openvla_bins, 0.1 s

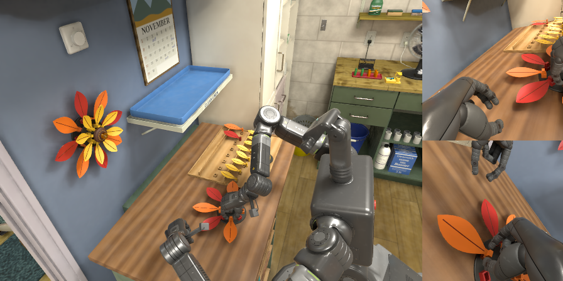R 80 312 1098, 7 74 67, -99 -2 12, 8, tips 15 31 124, 16 64 126, 6 43 70, -10 40 62, -22 40 56. L -83 354 1002, 29 57 77, 46 62 -64, 26, tips 15 -26 124, 24 -68 126, 6 -67 125, -10 -40 66, -21 -39 60. Base. Camera 920, -6 -82 -57

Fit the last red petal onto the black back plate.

128 124 125 128 128 128 21 128 128 128 128 128 128 128 128 129 128 128 129 128 128 128 128 128 128 128 128 128 70 128 128 128 128 128 128 128 128 128 128 128 128 128 128 128 128 128 128
